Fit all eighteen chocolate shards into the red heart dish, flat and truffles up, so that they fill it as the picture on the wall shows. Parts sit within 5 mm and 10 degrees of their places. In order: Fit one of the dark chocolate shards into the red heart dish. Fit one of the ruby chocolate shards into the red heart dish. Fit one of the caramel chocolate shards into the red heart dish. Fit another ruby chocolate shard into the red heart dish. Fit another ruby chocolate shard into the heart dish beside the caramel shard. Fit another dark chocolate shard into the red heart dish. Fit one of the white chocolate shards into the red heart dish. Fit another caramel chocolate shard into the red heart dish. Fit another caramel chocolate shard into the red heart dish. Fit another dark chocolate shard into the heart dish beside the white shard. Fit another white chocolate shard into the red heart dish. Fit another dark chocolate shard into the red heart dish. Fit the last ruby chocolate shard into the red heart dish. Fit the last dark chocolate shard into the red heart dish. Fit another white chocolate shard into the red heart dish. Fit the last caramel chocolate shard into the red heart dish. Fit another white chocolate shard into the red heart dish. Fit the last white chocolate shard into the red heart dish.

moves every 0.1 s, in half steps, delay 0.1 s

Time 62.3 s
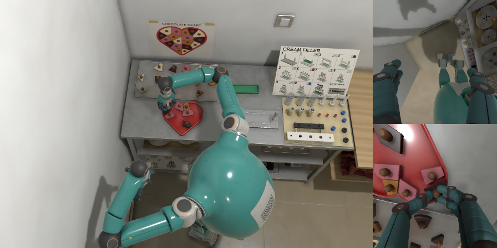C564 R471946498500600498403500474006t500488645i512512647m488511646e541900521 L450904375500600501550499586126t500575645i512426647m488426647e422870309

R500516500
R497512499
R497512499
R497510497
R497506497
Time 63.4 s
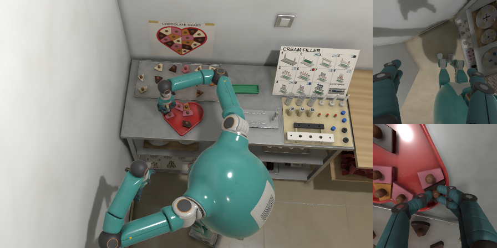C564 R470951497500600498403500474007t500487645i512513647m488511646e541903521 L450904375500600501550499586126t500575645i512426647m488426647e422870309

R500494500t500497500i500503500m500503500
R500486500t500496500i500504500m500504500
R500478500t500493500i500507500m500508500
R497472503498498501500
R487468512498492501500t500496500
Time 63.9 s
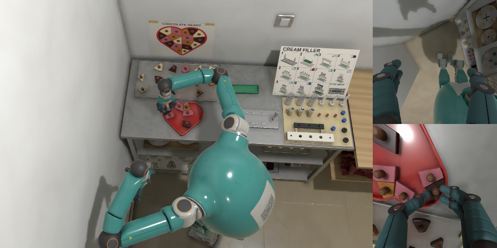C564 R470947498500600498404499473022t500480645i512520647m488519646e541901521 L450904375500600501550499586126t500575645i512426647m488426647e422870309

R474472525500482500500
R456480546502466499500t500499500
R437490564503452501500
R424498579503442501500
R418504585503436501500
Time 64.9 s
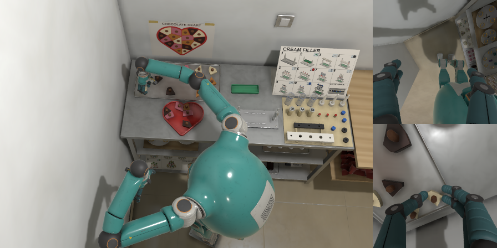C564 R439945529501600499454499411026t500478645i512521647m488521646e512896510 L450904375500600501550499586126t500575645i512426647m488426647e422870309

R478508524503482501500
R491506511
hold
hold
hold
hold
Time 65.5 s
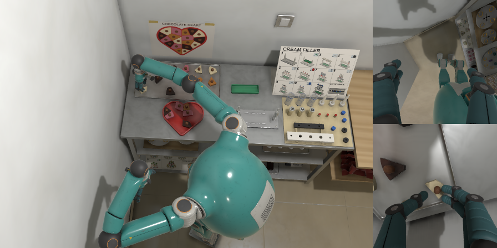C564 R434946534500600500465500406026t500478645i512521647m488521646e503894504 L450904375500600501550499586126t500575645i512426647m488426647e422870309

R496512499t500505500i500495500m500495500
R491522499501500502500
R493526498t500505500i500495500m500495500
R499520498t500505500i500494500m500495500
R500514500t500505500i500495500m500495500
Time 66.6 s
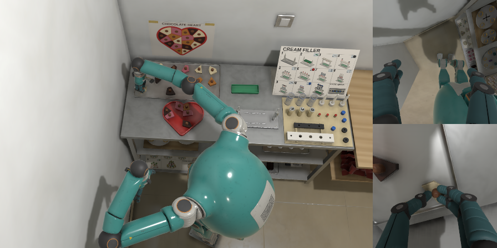C564 R433952533499600500465500406008t500486645i512512647m488511647e502897503 L450904375500600501550499586126t500575645i512426647m488426647e422870309

R502486499499500498500t500508497i500494498m500497498
R507472496499508498500m500496498
R515466489500518500500
R534464476500536500500e557496541
R553464462500554500500m500495498e575502550
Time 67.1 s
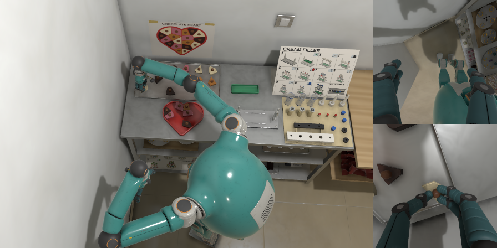C564 R436946531500600500456500410007t500488645i512512647m488511646e505896505 L450904375500600501550499586126t500575645i512426647m488426647e422870309

R569472453500570500500t500508497i500493497m500494498e587506550
R579482445498580501500t500510496i500492497m500493498
R584488442498586501500
R586494439498590501500t500509496
R589498438498592501500
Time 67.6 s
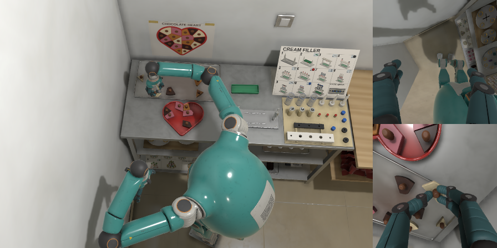C564 R458940516500600501405500468006t500488645i512512647m488511646e532898519 L450904375500600501550499586126t500575645i512426647m488426647e422870309

R591500437498594501500e581494518
R591500435498596501500e580486514
R591500435496596501500e576482509
R593502435496596499500e578478507
R593500435496596501500
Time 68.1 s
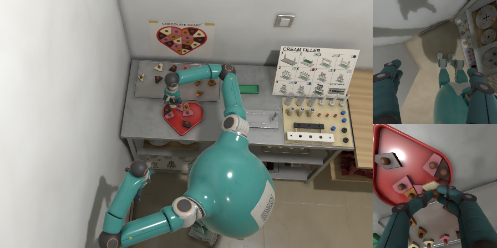C564 R483940499500600501416499554006t500488645i512512647m488511646e554894523 L450905375500600501550499586126t500575645i512426647m488426647e423870309

R591500435498594501500
R589498438497592499500
R577502444497582499500
R563504455498566501500
R543508470498546501500
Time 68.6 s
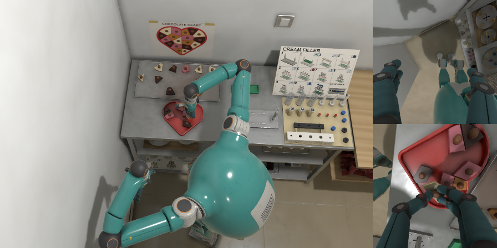C564 R504941485500600501473499596006t500488645i512512647m488511646e568885521 L450904375500600501550499586126t500575645i512426647m488426647e423870309

R522510484497526499500
R508510493498512501500
R504508499
R500504500
hold
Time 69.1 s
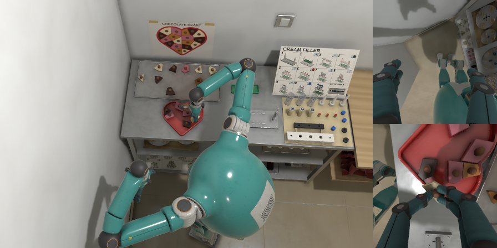C564 R509943482500600500491500600006t500488645i512512647m488511646e574880520 L450904375500600501550499586126t500575645i512426647m488426647e422870309

hold
hold
R500500500
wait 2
R499508498499500498500
R499516496501500497500
R497522499
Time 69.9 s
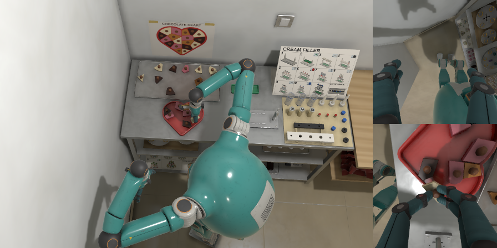C564 R509944482501600500491500600006t500488645i512512647m488511646e573881520 L450904375500600501550499586126t500575645i512426647m488426647e422870309

R499522498
R500520500
R500516500
R499514498
R499512496500502500500
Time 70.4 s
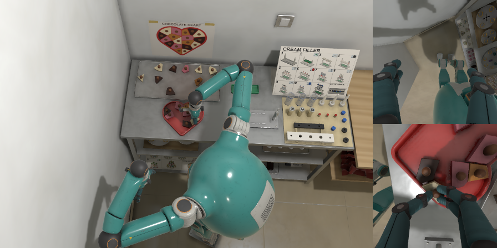C564 R508950481501600501491499600006t500488645i512512647m488511646e571886521 L450904375500600501550499586126t500575645i512426647m488426647e422870309

R499508496
R499506496e496516501
Re498514501
hold
hold
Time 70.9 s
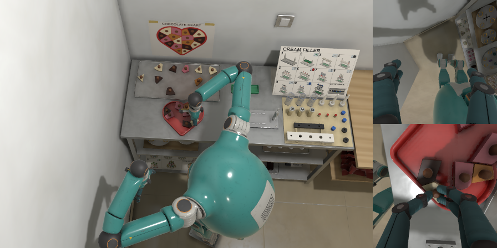C564 R508951481501600501491499600006t500488645i512512647m488511646e571889521 L450904375500600501550499586126t500575645i512426647m488426647e423869309

hold
Rt500506498i500494498m500494498
R499502498t500502499i500498499m500498499
Rt500499500i500501500m500501500
R500500500t500498500i500502500m500502500
R500494500t500497500i500503500m500503500
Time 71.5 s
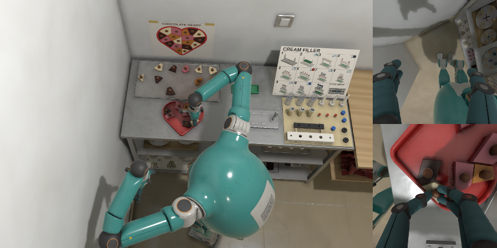C564 R508951480501600501491499600009t500486645i512513647m488512647e570889521 L450904375500600501550499586126t500575645i512426647m488426647e423870309

R500488500t500496500i500504500m500504500
R501478502t500493500i500508500m500509500
R499472504500502500500i500506500m500507500
R500470519500506500500t500496500
R503472537500514500500
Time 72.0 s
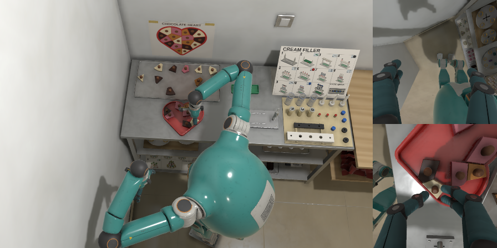C564 R508946482501600501493499600025t500479645i512521647m488521647e572884521 L450904375500600501550499586126t500575645i512426647m488426647e423870309

R508478565500524500500
R510488591500532500500
R512494611500540500500
R512498624501544502500
R514502630501544502500
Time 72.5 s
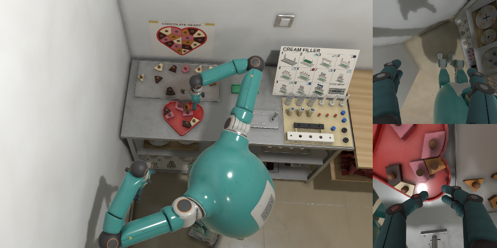C564 R510942504501600500521500598025t500478645i512521647m488521647e582869515 L450904375500600501550499586126t500575645i512426647m488426647e423870309

R514504630503546501500
R513508626502546499500
R513512620502542499500
R511514599502536499500
R508514577503528501500
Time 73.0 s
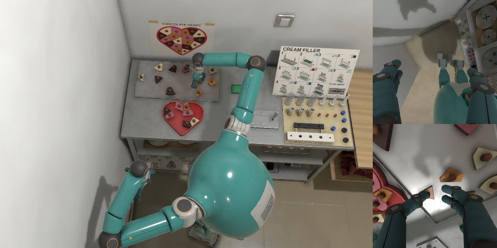C564 R514944538500600500559500581026t500478645i512521647m488521647e583867514 L450904375500600501550499586126t500575645i512426647m488426647e423870309

R504512547503518501500
R503508522500508500500
hold
R501500502
R500500500502500499500
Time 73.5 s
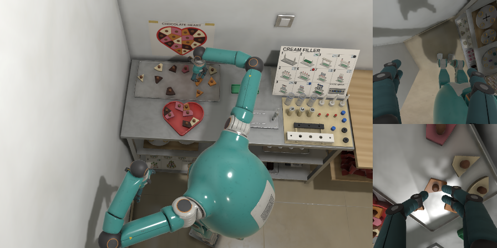C564 R515947547500600499568501574026t500478645i512521647m488521647e581873516 L450904375500600501550499586126t500575645i512426647m488426647e423870309

hold
hold
R496512501t500504500i500495500m500496500
R494524502t500505500i500494500m500495500
R496526501t500505500i500494500m500495500
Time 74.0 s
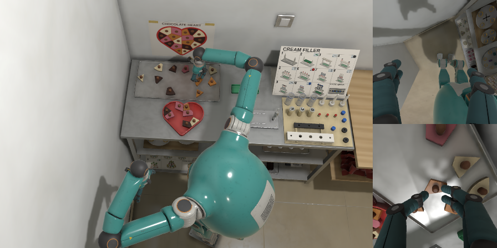C564 R514949547500600500568500574020t500481645i512518647m488518647e581875517 L450904375500600501550499586126t500575645i512426647m488426647e423870309

R500522500t500505500i500494500m500495500
R500514500t500505500i500494500m500495500
R499508498t500505500i500494500m500495500
Rt500502500i500494500m500495500
R500502500t500502499i500497499m500498499
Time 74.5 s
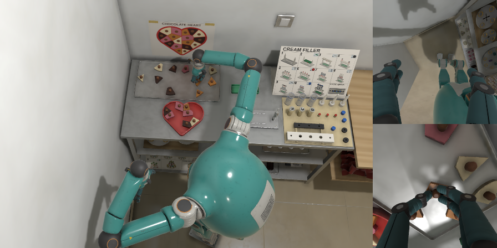C564 R514952547500600500568500574008t500487646i512512648m488513647e581876517 L450904375500600501550499586126t500575645i512426647m488426647e423870309

Rt500506497i500495497m500496498
R500500500t500510496i500493496m500494497
R500494500t500510496m500493497
R499484498i500493497
R498472492500492500500
R495466485500482500500
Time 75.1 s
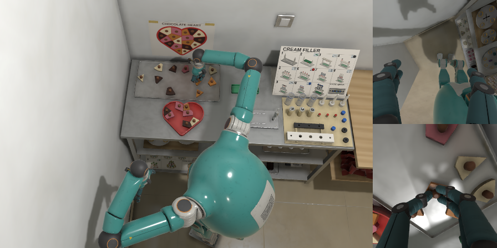C564 R514949547500600500566500575006t500488645i512510646m488512646e581875517 L450904375500600501550499586126t500575645i512426647m488426647e423870309

R492464467500462500500
R487464445499442498500
R484470430499424498500
R483480419497412499500
R482490416498406501500
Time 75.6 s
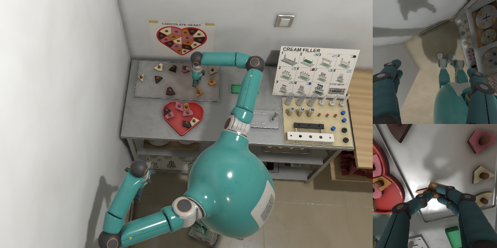C564 R511942534500600501522499598006t500488645i512510646m488512646e582869515 L450904375500600501550499586126t500575645i512426647m488426647e423870309

R479498414498406501500
R479500414499406498500
R478502412499406498500
R479500414497406499500
R481500414497406499500e470546518
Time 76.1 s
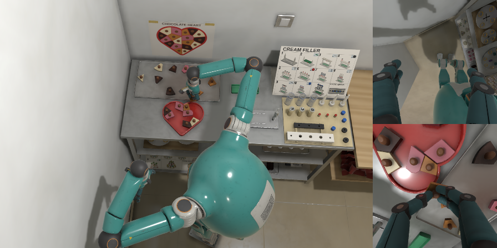C564 R505941510500600501438499578006t500488645i512510646m488512646e580872516 L450904375500600501550499586126t500575645i512426647m488426647e423870309

R482500416497408499500
R481502420497412499500
R483502434500426500500
R487506447500442500500
R493508466498464501500
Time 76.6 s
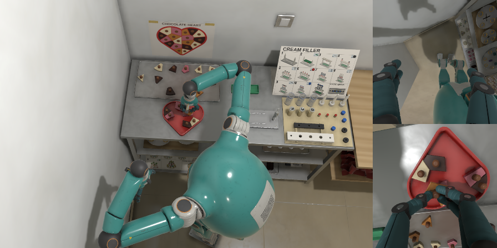C564 R501941489500600501401500510006t500488645i512510646m488512646e570887521 L450904375500600501550499586126t500575645i512426647m488426647e422870309

R496510482497482499500
R500508494
R500506500
hold
hold
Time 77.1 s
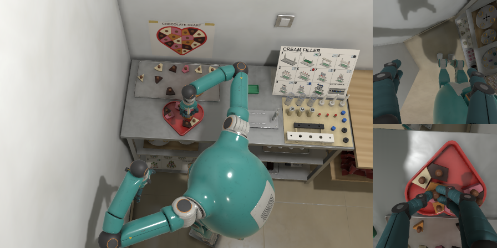C564 R500943486500600500400500498006t500488645i512510646m488512646e566891522 L450904375500600501550499586126t500575645i512426647m488426647e422870309

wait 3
R500508500501500504500
R500516500
R500520500499500504500
R500522500
R502520499
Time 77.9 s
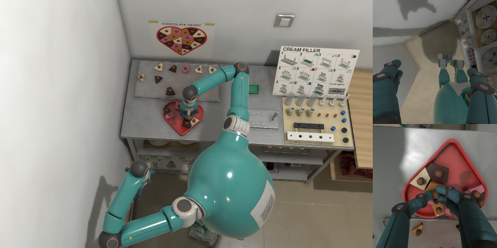C564 R500946486498600500400498498006t500488645i512510646m488512646e567891522 L450904375500600501550499586126t500575645i512426647m488426647e422870309

R500516500
R500514500
R499512498
R497508499500498500500
R497506499
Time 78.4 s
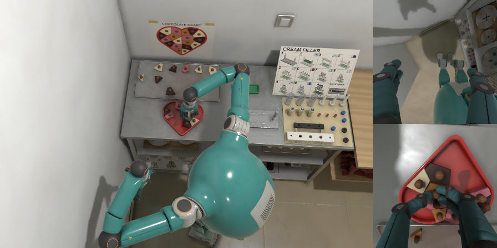C564 R500950486497600500400497498006t500488645i512510646m488512646e568893522 L450904375500600501550499586126t500575645i512426647m488426647e422870309

hold
hold
hold
R500500500t500505498i500497499m500496499
R500502500t500501500i500499500m500499500
Rt500498500i500502500m500502500
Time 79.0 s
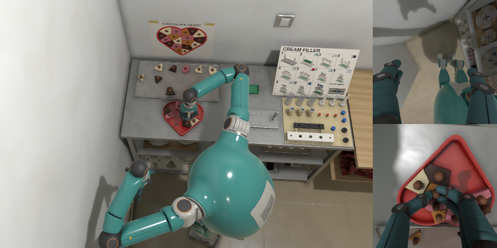C564 R500951486497600500400497497007t500488645i512510647m488512647e567894522 L450904375500600501550499586126t500575645i512426647m488426647e422870309

R500500500t500497500i500503500m500503500
R500494500t500496500i500504500m500504500
R500486500t500493500i500510500m500508500
R500478500t500494500i500508500m500506500
R501472504
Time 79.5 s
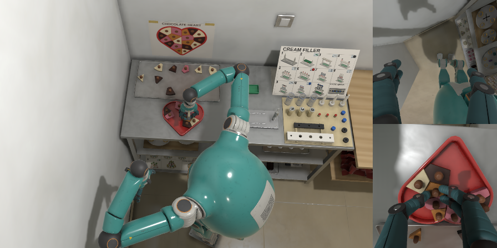C564 R500949486497600500400497497020t500481645i512518647m488519647e567894522 L450904375500600501550499586126t500575645i512426647m488426647e422870309

R509470516500496500500t500498500
R520472536502494499500
R536480562499490498500
R549488583499484498500
R558494595501482497500
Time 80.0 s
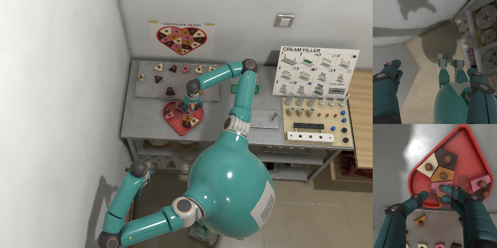C564 R507943498498600499401498489026t500478645i512521647m488521647e581873516 L450904375500600501550499586126t500575645i512426647m488426647e422870309

R560496603501480497500e533362433
R563500612502480499500
R565502618502480499500
R567508617501480497500
R565510612501478497500
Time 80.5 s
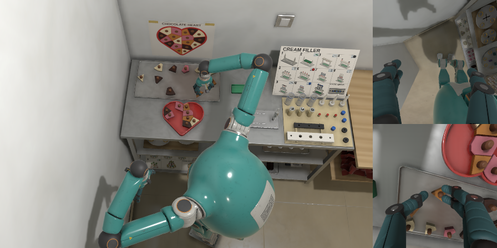C564 R523943526499600500404499474026t500478645i512521647m488521647e586850504 L450905375500600501550499586126t500575645i512426647m488426647e423870309

R558512595501482497500
R545514576501486497500
R528512550501490497500
R514508525
R507504508500498500500
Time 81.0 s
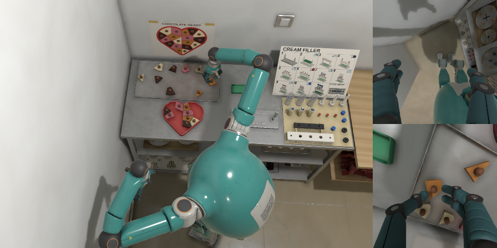C564 R534946546500600500408500461026t500478645i512521647m488521647e587853505 L450904375500600501550499586126t500575645i512426647m488426647e423870309

hold
hold
hold
hold
R500512500t500505500i500494500m500494500
R500524500
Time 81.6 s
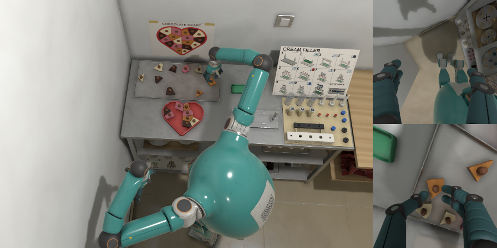C564 R535947547500600500408500461024t500479645i512520647m488520647e587853506 L450904375500600501550499586126t500575645i512426647m488426647e423870309

R501528502t500505500i500494500m500494500
R501522502t500505500i500494500m500494500
R500514500t500505500i500494500m500494500
R499508498t500505500i500494500m500494500
Rt500500499i500497500m500497500
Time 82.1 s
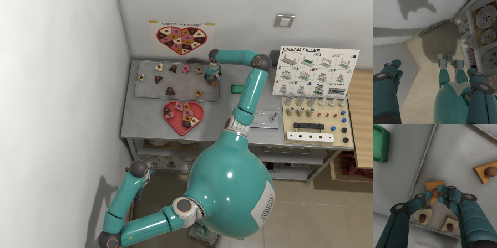C564 R535952547500600500408500461009t500486646i512512647m488512647e587856507 L450904375500600501550499586126t500575645i512426647m488426647e423870309

Rt500504498i500497498m500497498
Rt500508496i500495497m500495497
Rt500511496i500494497m500493497
R500494500
R499484498
R494472494500506500500i500493497
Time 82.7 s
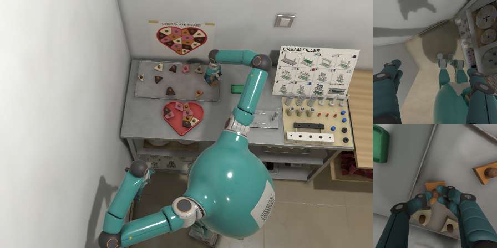C564 R535952547500600500408500461006t500487645i512511646m488511646e587856507 L450904375500600501550499586126t500575645i512426647m488426647e423870309

R482466485500514500500t500508497m500493497
R464464465500530500500
R447466446500544500500
R432472431500558500500
R422482420501568502500
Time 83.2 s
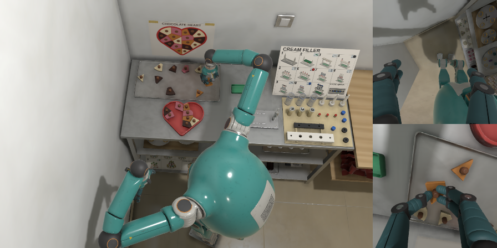C564 R528944539500600500402500481006t500487645i512511646m488511646e586853506 L450904375500600501550499586126t500575645i512426647m488426647e423870309

R416492415501570502500
R419498417500570500500
R420500421499572503500e466636559
R418502421499572503500e439642553
R418502419501572502500
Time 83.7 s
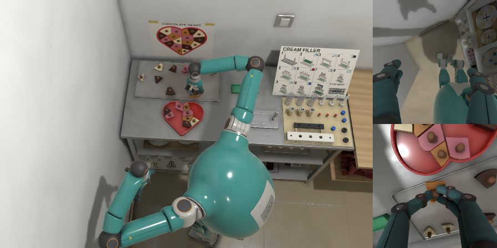C564 R506941517500600500410500543006t500487645i512510646m488511646e581873516 L450905375500600501550499586126t500575645i512426647m488426647e422870309

R419500417500570500500
R431502428498560501500
R444504444501548502500
R465508463501532502500
R483510480498518501500
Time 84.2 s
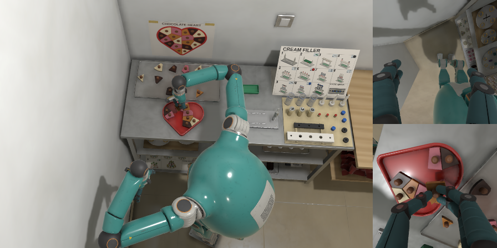C564 R487941497500600500448500585006t500487645i512510646m488511646e556897522 L450905375500600501550499586126t500575645i512426647m488426647e422870309

R494510494
R497506499
R500504500
hold
hold
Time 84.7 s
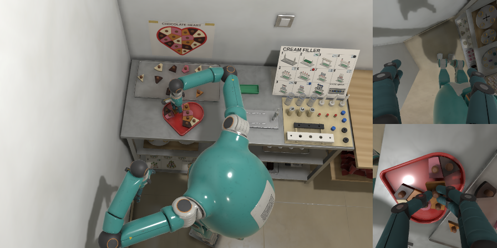C564 R484943495500600500455500589006t500487645i512510646m488511646e553900522 L450904375500600501550499586126t500575645i512426647m488426647e423870309

hold
hold
R500506500499502498500
R498514501499504498500
R498520501499504498500
R500522500
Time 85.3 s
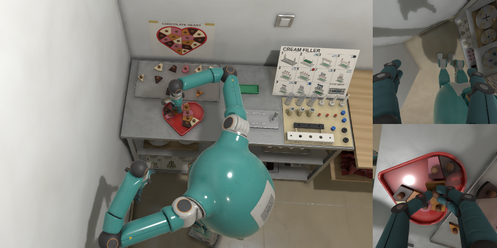C564 R484946495501600499457501590006t500487645i512510646m488511646e552901522 L450904375500600501550499586126t500575645i512426647m488426647e423870309

R500520500
R500516500
R500514500
R498512501
R498508501
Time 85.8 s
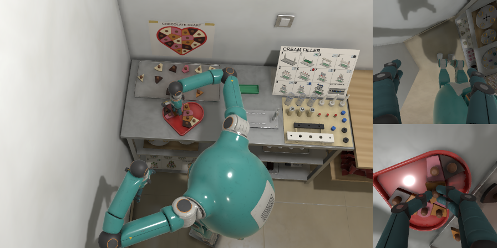C564 R484950495501600499457501590006t500487645i512510646m488510646e553903522 L450904375500600501550499586126t500575645i512426647m488426647e423870309

R498506501
hold
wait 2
Rt500505498i500497499m500497499
R500502500t500499500i500499500m500499500
Rt500498500i500501500m500501500
